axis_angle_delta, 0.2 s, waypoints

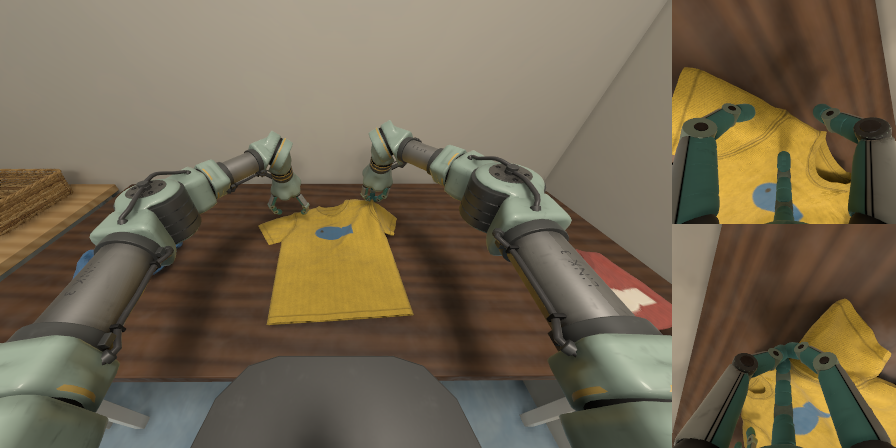R 745 -122 879, 38 0 -92, -92 0 -38, 0, tips 0 -2 146, 6 5 148, -8 3 148. L 731 150 853, 35 0 -94, 94 0 35, 74, tips 0 45 147, 39 -23 147, -39 -23 147. Base. Head 0 40. Camera 113 0 1297, 76 0 -65, 0 -100 0

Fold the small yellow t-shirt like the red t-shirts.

right position: 0.0 -0.1 0.0; gripper: 5.5; thumb: 0.0 3.1 -2.6; index: -3.9 -2.3 -4.2; middle: 4.0 -2.2 -4.2
left position: 0.2 -0.2 -1.2; rotation: 0.02 1.00 -0.01 1.2; gripper: 7.5; thumb: 0.0 0.0 -0.1; index: 0.0 0.0 0.0; middle: 0.0 0.0 0.0
base: 0.0 0.0 0.0
head: -0.2 0.0
